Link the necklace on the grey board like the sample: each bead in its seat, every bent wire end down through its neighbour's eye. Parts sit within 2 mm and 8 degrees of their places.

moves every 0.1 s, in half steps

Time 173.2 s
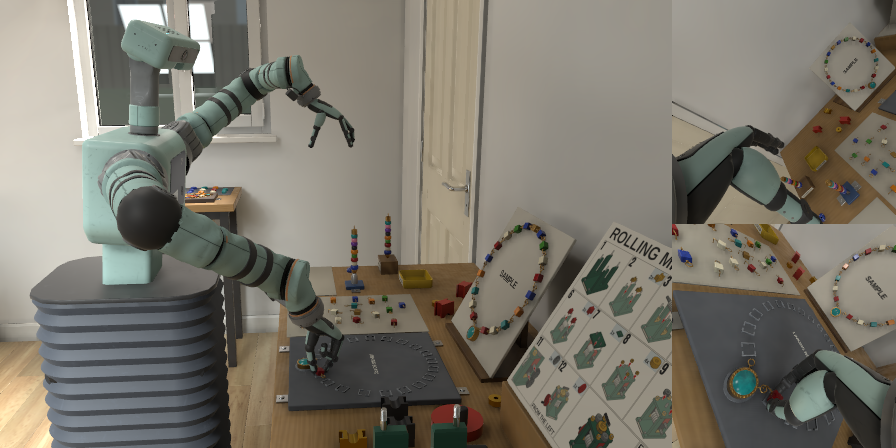C514 R494632512484598493590518540003t514528604i514550605m506537553e434546462 L499539633500600500400500492081t513510603i518411604m503410605e442503698

R492498498513500466500t500508498i500494498
R492498500511500476500t500507498i501496498
R496498501i501496499
hold
Rt500509498i501493498
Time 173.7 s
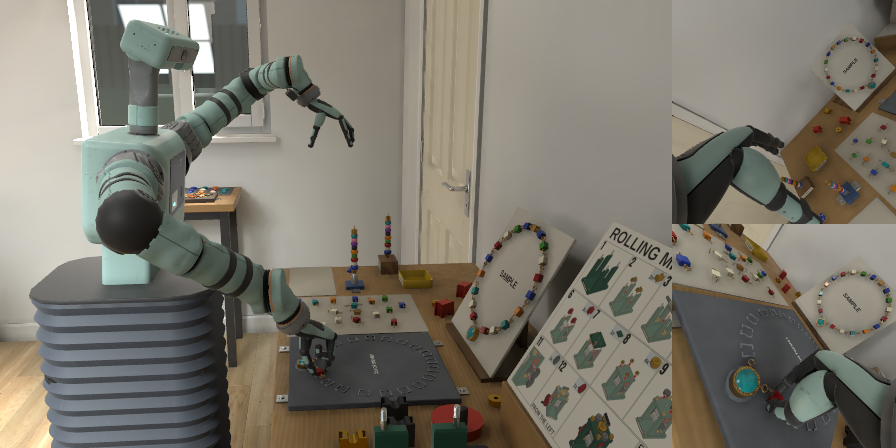C514 R493632512500600500592500540003t513528604i514551605m506537553e428546459 L499539632500600500400500492081t513510603i518411604m503410605e442503698

Rt500507498i500494498
Rt500503499i500498499
Rt500499500i500501500
Rt500499500i500502500
Rt500498500i500503500
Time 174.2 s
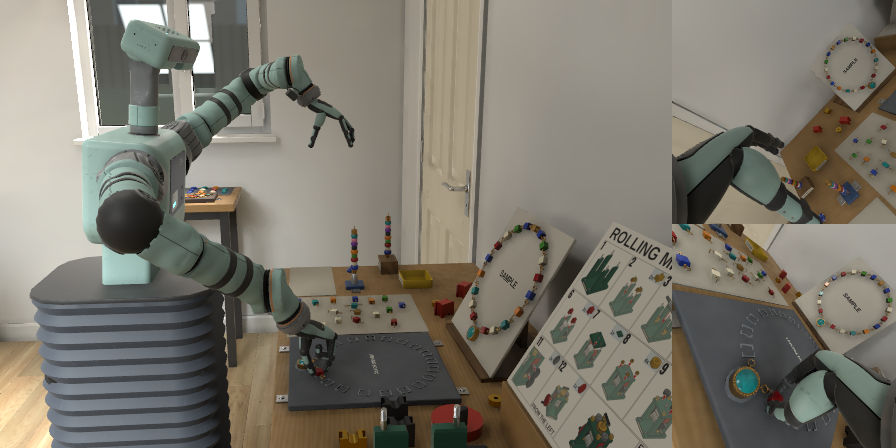C514 R493632512500600500592500540006t513526604i513551605m506537553e428546459 L499539633500600500400500492081t513510603i518411604m503410605e442503698

Rt500498500i500503500
Rt500498499
Rt500498500
Rt500498500i500501500m500499504
Ri500502500m500499506
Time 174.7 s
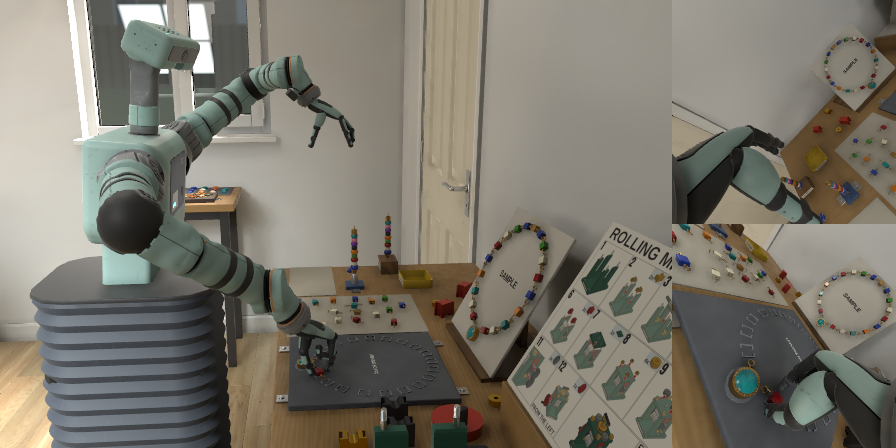C514 R493632512500600500592500540010t513523604i513555605m506537555e428546459 L499539633500600500400500492081t513510603i518411604m503410605e442503698

Rm500499507
hold
Rm500500504
R498494502t500498500i500501500m500500502
R498482502
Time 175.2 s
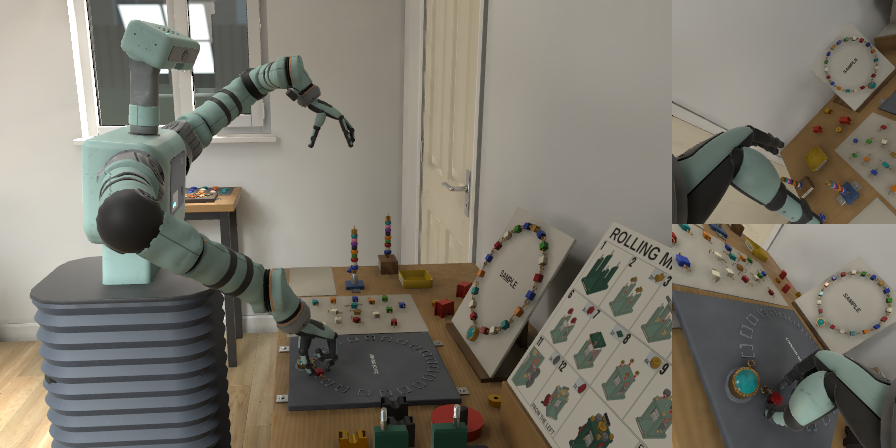C514 R493631512500600500592500540012t513522604i513557605m506536561e428546459 L499539633500600500400500492081t513510603i518411604m503410605e442503698

R497470504m500501501
R494468521500502500500
R490476547500504500500
R485486579500506500500
R481494602500510500500e545558518
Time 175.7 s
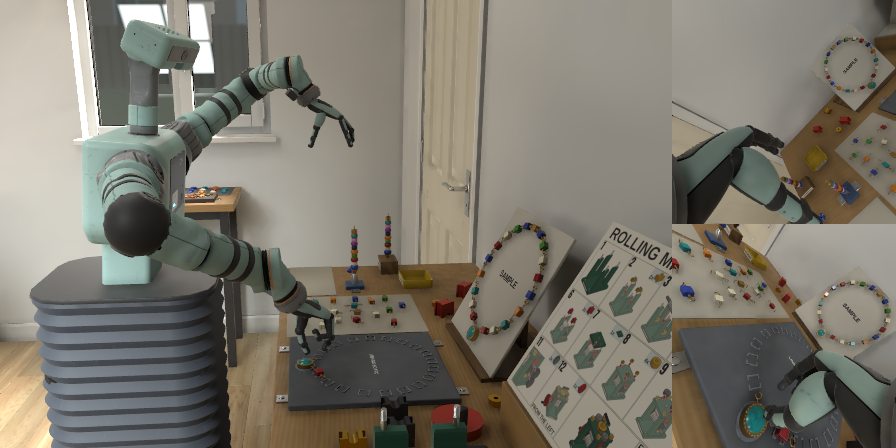C514 R491626525499600500593500537013t513521604i513557605m506537562e431547460 L499539633500600500400500492081t513510603i518411604m503410605e442503698

R477496618500512500500
R476496626500512500500
R475496628498512500500
R475496628498514498500
R475496628500514498500
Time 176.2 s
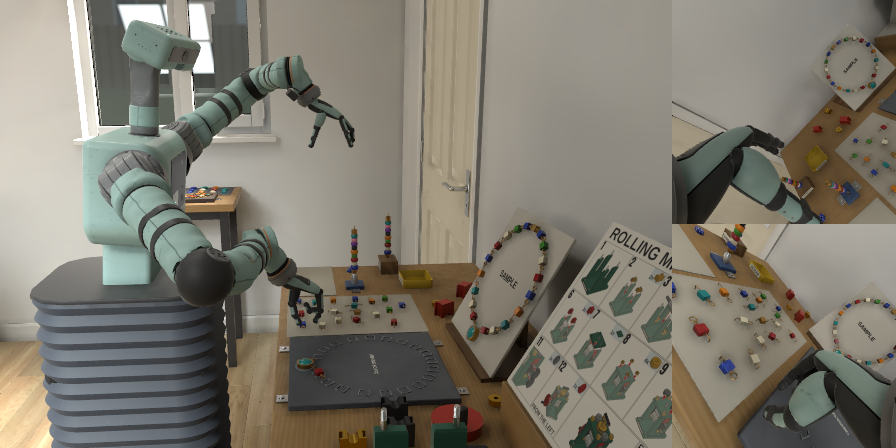C514 R485626559500600500597500525013t513521604i513557605m506537562e450573476 L499539633500600500400500492081t513510603i518411604m503410605e442503698

R475498628500512500500e566584624
R476504622500510500500e552570630
R479510608500510498500e530562621
R483518582500508498500e511546592
R487522552500506500500e502528560 L496496499
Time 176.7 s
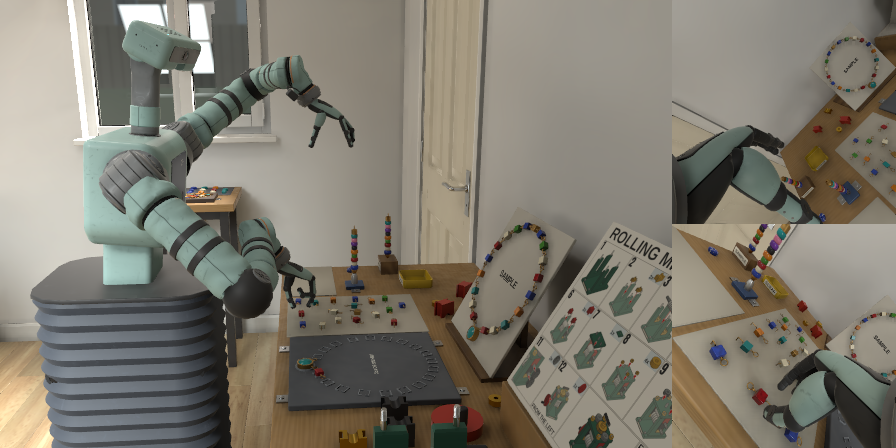C514 R480629588500600500599500516013t513521604i513557605m506537562e461592508 L499539633500600500400500492081t513510603i518411604m503410605e442503698

R491514525
hold
hold
hold
hold
hold
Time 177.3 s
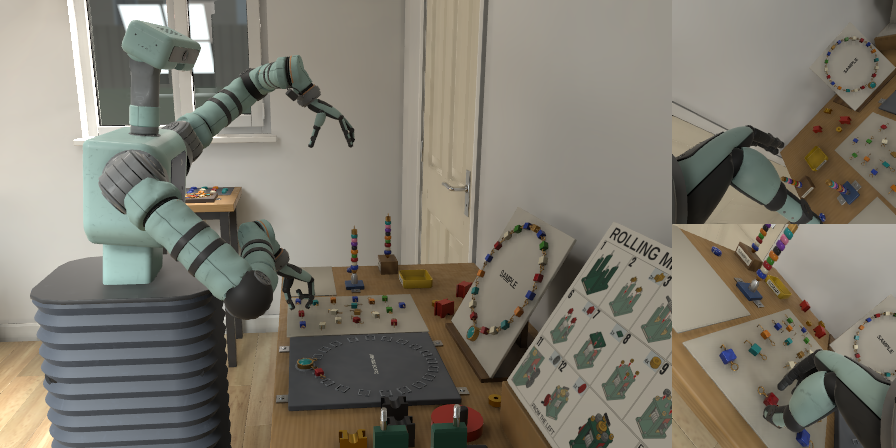C514 R479631590500600500599500515013t513521604i513557605m506537562e461594512 L499539633500600500400500492081t513510603i518411604m503410605e442503698

R498498498
hold
R498498498
hold
hold
R500504498
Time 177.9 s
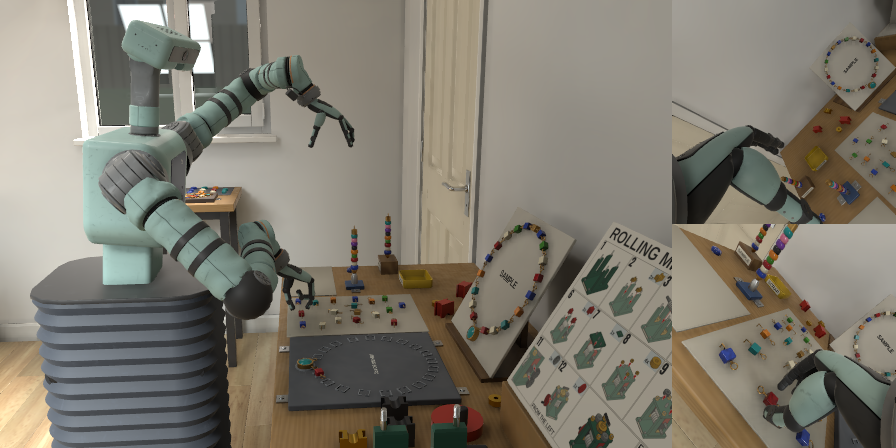C514 R479631589500600500599500515013t513521604i513557605m506537562e461594511 L499539633500600500400500492081t513510603i518411604m503410605e442503698

R502512498
R500512498
R498508500
hold
hold
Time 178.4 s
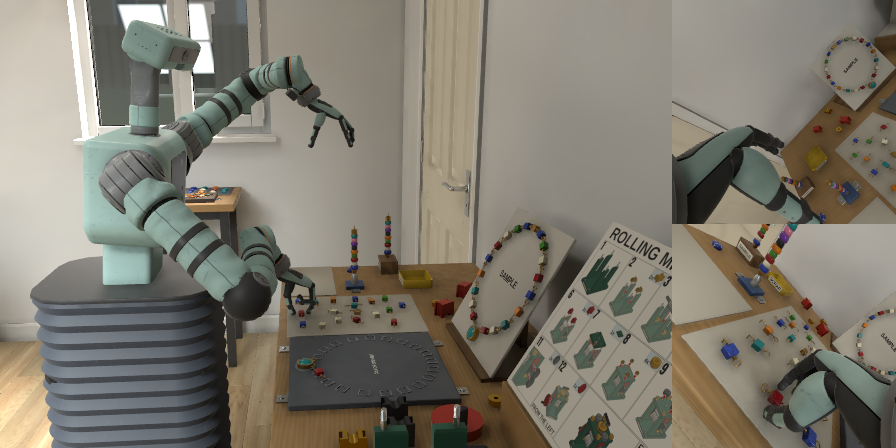C514 R480634589500600500599500515013t513521604i513557605m506537562e460594511 L499539633500600500400500492081t513510603i518411604m503410605e442503698

R498498500
hold
Rt500502500
Rt500505500i500497500
hold
Rt500504500
Rt500503500i500497500
hold
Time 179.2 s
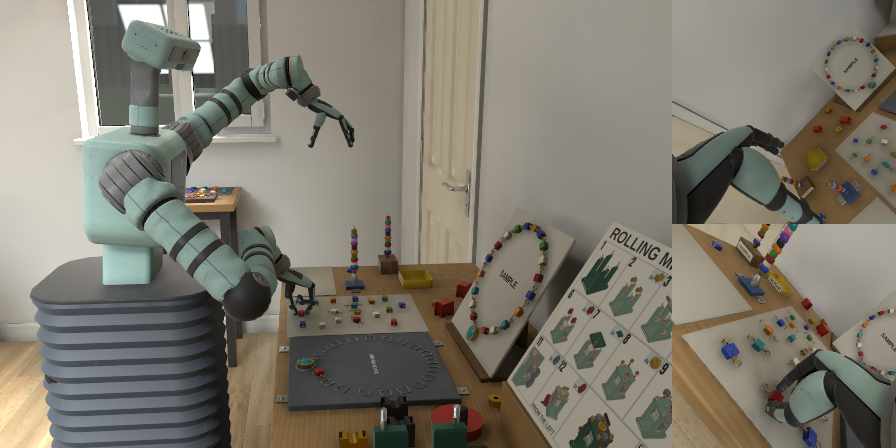C514 R480634589500600500599500515006t513527604i513554605m506537562e460594511 L499539633500600500400500492081t513510603i518411604m503410605e442503698

Ri500497500
Rt500506499i500495499m500500499
Rt501514496i502487496m500500497
Rt502520492i503482493
R498494500t501516494i502485494m500500497
R498480500t501514495i502487495m500500497
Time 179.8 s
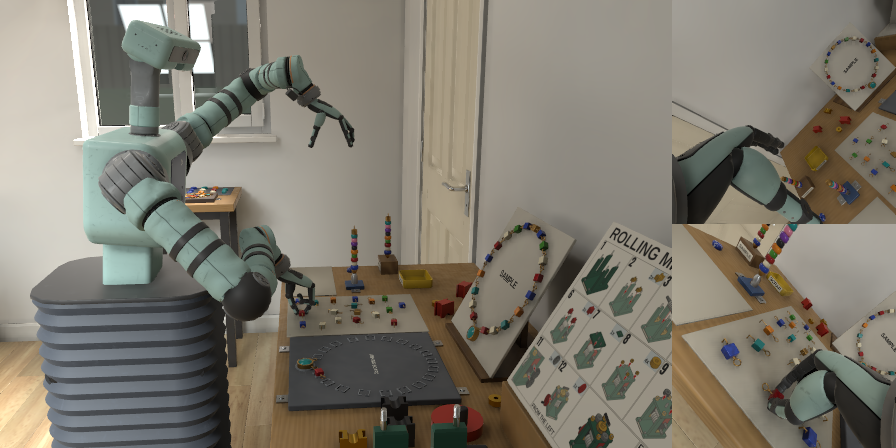C514 R480634589500600500599500515001t513530604i513551605m506537559e460594511 L499539633500600500400500492081t513510603i518411604m503410605e442503698

R499466496t501511496i502489496
R503458476502504502500t501509497i502491497m500500497
R508460453503510505500t501508498i501492498
R515476421505516507500t501507498i500493498m500500498e490470430
R522490396506520509500t501506498i500494498m500500498
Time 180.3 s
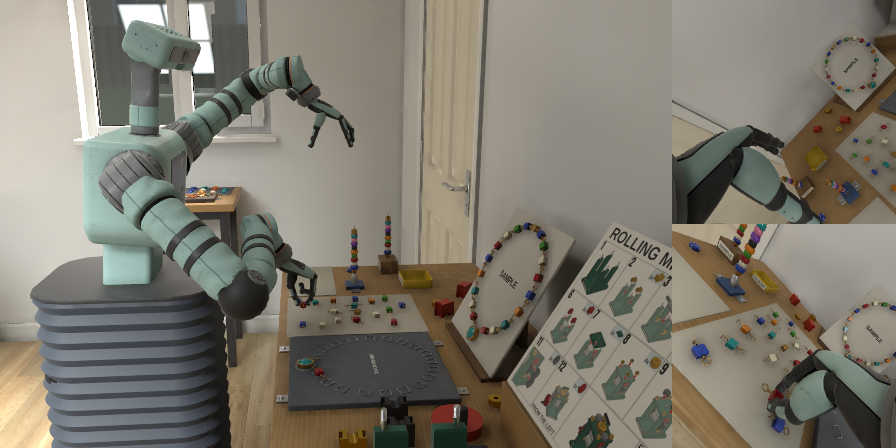C514 R482626579496600503600503508002t513529604i514552605m506537555e459590501 L499539633500600500400500492081t513510603i518411604m503410605e442504698

R523496380508522512500t501505498i500495498m500500498
R525498370508524512500t501504499i501496499
R526498368508526512500m499500500
R525498372510526512500t500508498i501492498
R522500386508522510500m500501500
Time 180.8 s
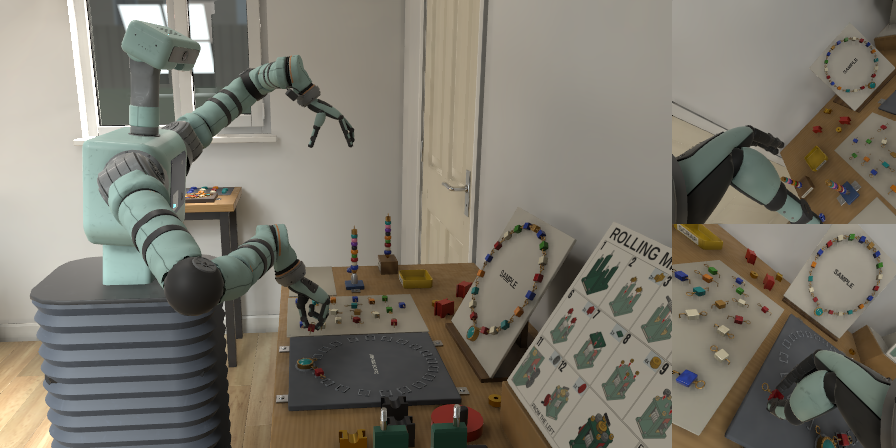C514 R489625545487598514598515486003t513529604i513552605m505537554e443574472 L499539633500600500400500492081t513510603i518411604m503410605e442504698

R518500406507518506500t501507498i501493498m500501499
R511506437504512503500t501506498i501494498
R505514466502506502500t501504499i501495499m500500501
R503514486i500496499
R500510498500502500500t500504499m500499502
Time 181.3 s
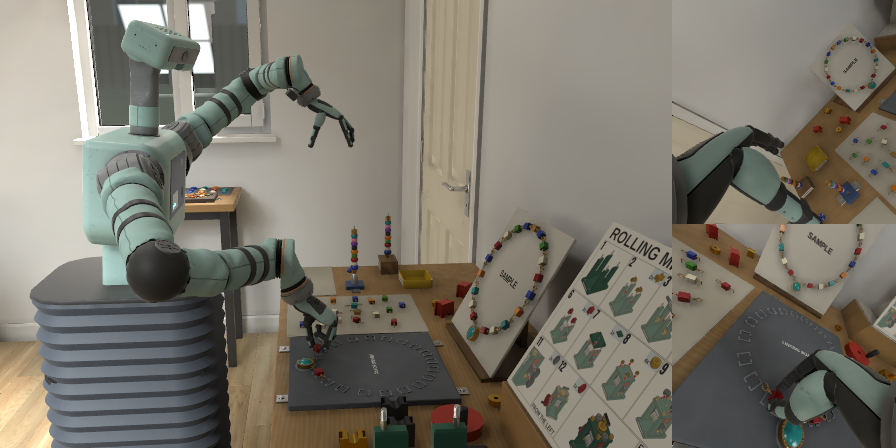C514 R492628529484597519595520477003t513529604i513552605m505538554e435567465 L499539633500600500400500492081t513510603i518411604m503410605e442504698

R498504502t500503499i500496499m500499502
Ri500497499
R498498502t500502499m500500502
Rm500500502
Rt500504499i500496499
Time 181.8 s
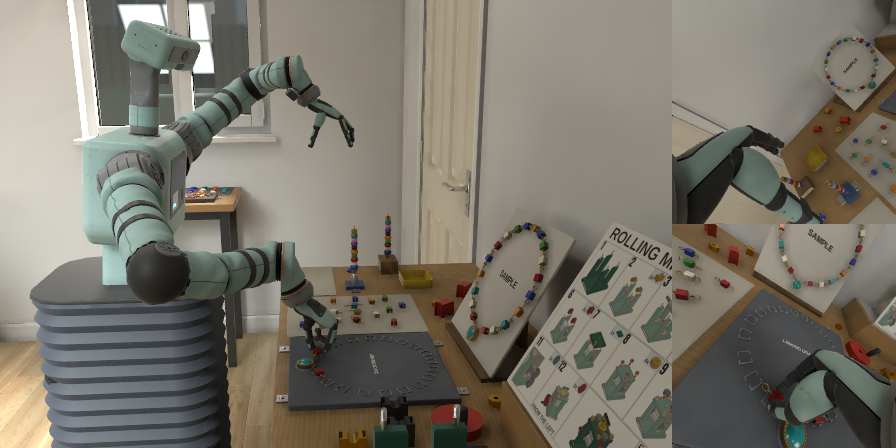C514 R492629529485597519595520477003t513528604i513552605m505537557e435568465 L499539633500600500400500492081t513510603i518411604m503410605e442504698

Rt500507498i501493498
R497496504t501508498i502492498m500501498
Rm500500497
hold
Ri500493498m500500498
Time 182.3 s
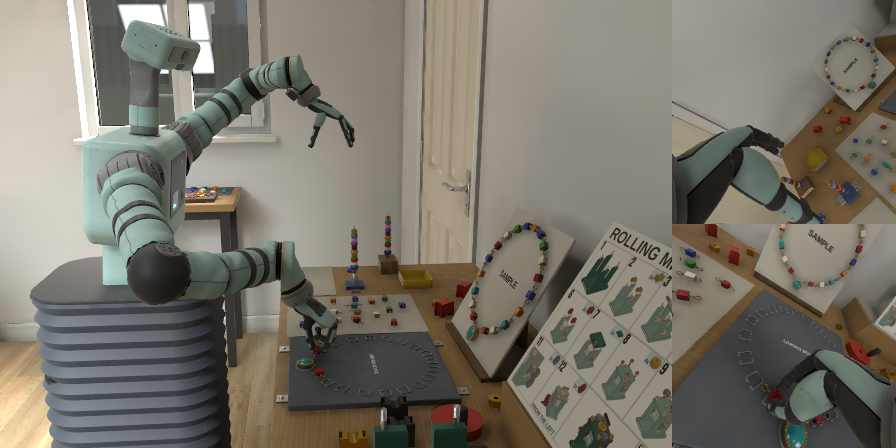C514 R492629530485597519595520477002t513529604i514551605m505537555e435568465 L499539633500600500400500492081t513510603i518411604m503410605e442504698

Rt501505499i500494498m500501499
Ri500495498
Rt500503499i500497499m500500501
R500500502m500500502
R500504502500502500500m500499503
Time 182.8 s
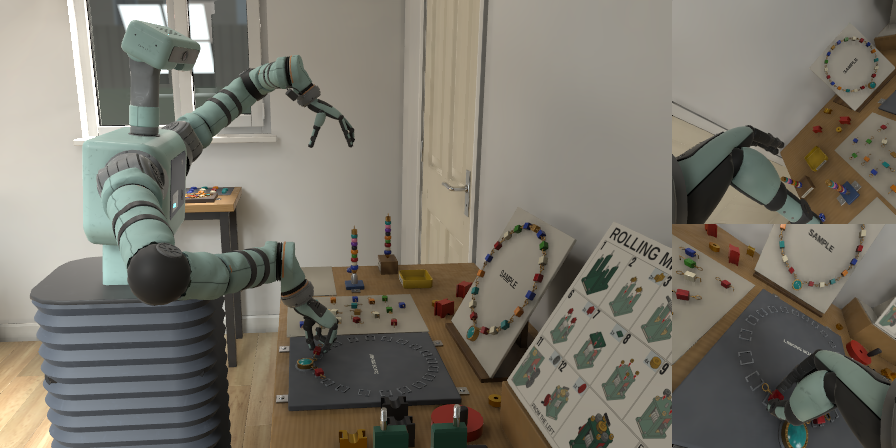C514 R492630530485597519595520476003t513528604i513552605m505537555e435568465 L499539633500600500400500492081t513510603i518411604m503410605e442504698

R498506502t501505499i501495499
R496504499t501506499m500500501
R497500495i501494498m500501499
R498498498491498502500
R499498504476498507500t500503499i500496499
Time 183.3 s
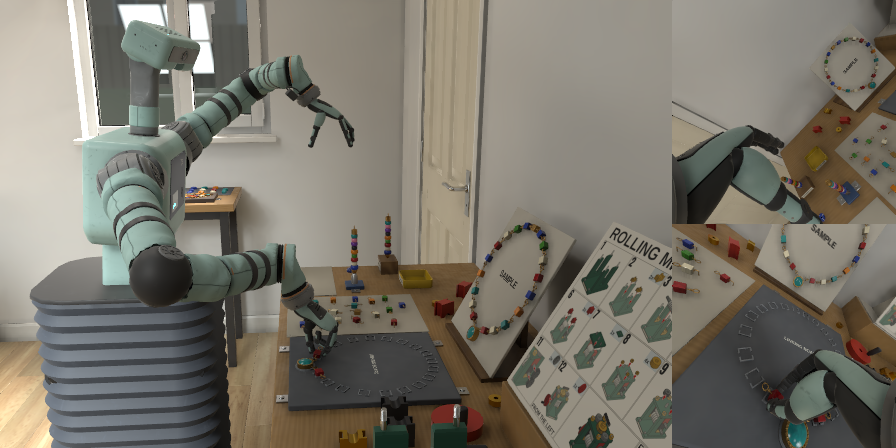C514 R492631529483598514595520475003t513529605i513551605m506537555e436569466 L499539633500600500400500492081t513510603i518411604m503410605e442504698

R501500506474498505500t500503499i500498499m500500501
R503498505486498499500i500498500m500499502
R500498502492500488500t499502499
R494500501490500469500t500504499i500496499
R491500502492500468500i500497499m500500501e484518499
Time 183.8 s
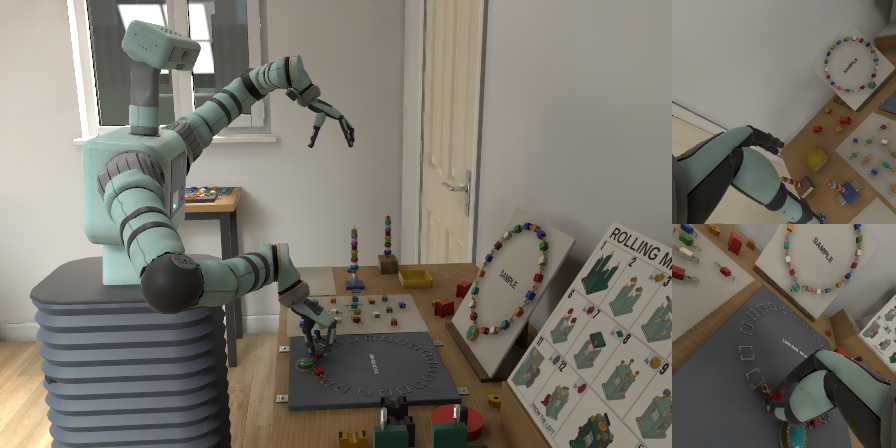C514 R492632530495600501596505474004t513528605i513551605m506536557e439573469 L499539633500600500400500492081t513510603i518411604m503410605e442504698

R493498503495500483500t500504499i500499499
Ri500499500m500500501
Rm500500501
Rt501505499i501495499
Rt500503499i500498499
